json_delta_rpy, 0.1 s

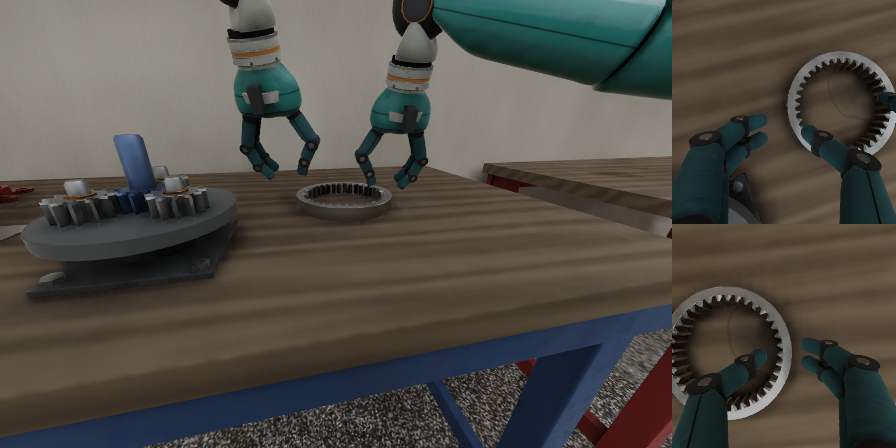R 604 -196 50, 34 -3 -94, -8 -100 0, 37, tips 0 -28 146, 12 27 146, -12 26 147. L 610 -17 74, 36 -15 -92, -35 -94 2, 37, tips 0 28 145, 12 -26 147, -12 -26 147. Base. Camera 192 -18 142, 90 -18 -39, -20 -98 0

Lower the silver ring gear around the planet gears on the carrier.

{"right": {"grip": 0.30}, "left": {"position": {"x": 4.8, "y": -5.8, "z": -7.0}, "rotation": {"roll": 0.5, "pitch": 0.9, "yaw": 1.5}}}
